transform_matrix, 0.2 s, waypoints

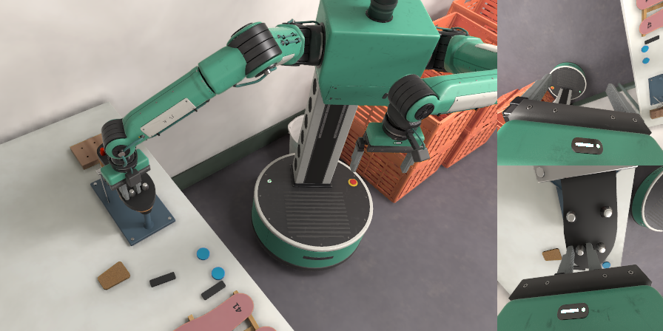R 498 -699 173, 0 0 -100, -63 78 0, 24. L 570 -97 386, 0 0 -100, 0 -100 0, 110. Base. Camera 1189 -475 1125, -64 8 -77, 3 100 7
right matrix: -0.776 -0.630 -0.003 0.498 -0.630 0.776 0.004 -0.699 0.000 0.005 -1.000 0.173; gripper: 0.024
left matrix: 1.000 0.001 -0.003 0.570 0.001 -1.000 0.002 -0.097 -0.003 -0.002 -1.000 0.386; gripper: 0.110
base: 0.000 0.000 0.000

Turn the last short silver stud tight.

right matrix: -0.406 -0.914 -0.005 0.498 -0.914 0.406 0.003 -0.698 0.000 0.006 -1.000 0.174
left matrix: 1.000 0.001 -0.002 0.570 0.001 -1.000 0.001 -0.097 -0.002 -0.001 -1.000 0.386
base: 0.000 0.000 -0.001
